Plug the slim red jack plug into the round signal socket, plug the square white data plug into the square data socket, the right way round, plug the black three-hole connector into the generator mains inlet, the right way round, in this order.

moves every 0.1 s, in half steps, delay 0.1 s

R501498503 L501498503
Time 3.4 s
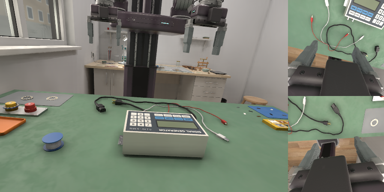C519 R462503411500600500401500483094e461380436 L548503379500600499401500484094e550396428

R501502503 L501502503
R501512503e501514498 L501512503e501516498
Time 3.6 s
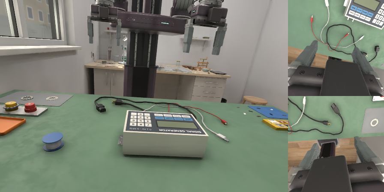C519 R462503411500600501401500483094e461381436 L548503379500600500401500484094e550396428

R499526502e500528500 L501526503e500530500
R499538502e500540500 L501538503e500542500
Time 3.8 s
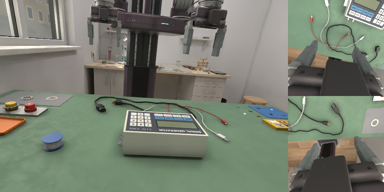C519 R462506411500600501401500483094e461383436 L548506379500600500401500484094e550399428

R502546501e500548496 L499546502e499548497
R501554503e500554491 L499554502e500552496
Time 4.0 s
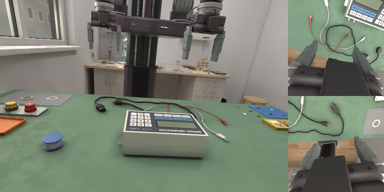C519 R462511411500600501401500483094e461388436 L548511379500600500401500484094e550404428

R501550503e501550494 L501550503e500550496
R499542502e501544498 L502542501e501544498
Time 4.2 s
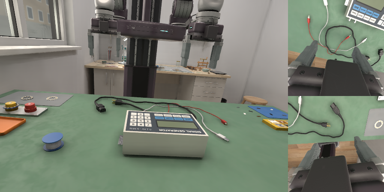C519 R462517411500600501401500483094e461394435 L548517379500600500401500484094e550409427

R501536503e499540502 L501536503e500540500
R501538503e500540500 L501538503e500542500
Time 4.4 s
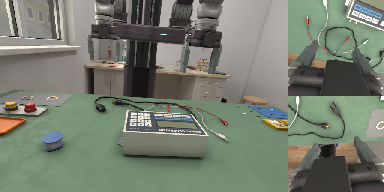C519 R462522411500600501401500483094e461398435 L548522379500600500401500484094e550413427

R501540503e501542498 L501540503e500544500
R502540501e500542500 L500540500e500544500
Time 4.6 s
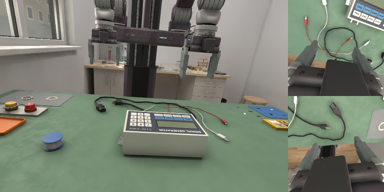C519 R462526411500600501401500483094e461402435 L548525379500600500401500484094e550418427

R500538500e500542500 L500538500e500542500
R499540502e500542500 L501540503e500542500
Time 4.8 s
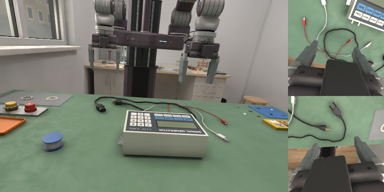C519 R462530411500600501401500483094e461407435 L548530379500600500401500484094e550422427

R500540504e500542500 L501538503e500542500
R501540503e500542500 L501540503e500544500
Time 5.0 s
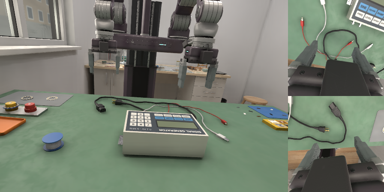C519 R462534411500600501401500483094e461411435 L548534379500600500401500484094e550426428

R502536501e501540503 L499536502e500542500
R501530503e501534507 L501530503e501536503
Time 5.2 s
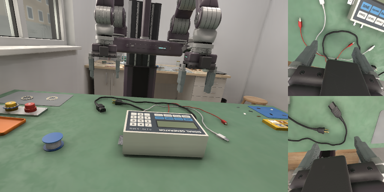C519 R462538411500600501401500483094e461415435 L548538379500600500401500484094e550431428

R501516503e499522506 L501516503e501524503
hold
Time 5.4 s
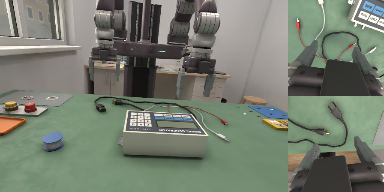C519 R462541411500600501401500483094e461418436 L548540379500600500401500484094e550433428

hold
R500500500
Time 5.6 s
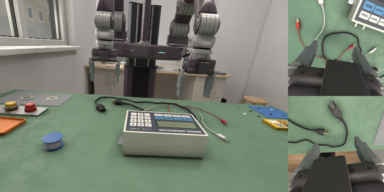C519 R462540411500600501401500483094e461418436 L548540379500600500401500484094e550433428

hold
hold
